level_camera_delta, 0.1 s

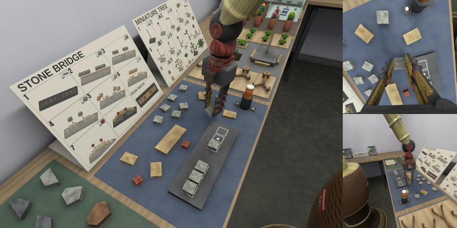R 124 484 528, -1 100 2, 69 2 -72, 29. Base. Camera 545, -3 70 72, 100 4 0

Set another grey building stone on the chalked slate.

R506493446499483499494 B500500500
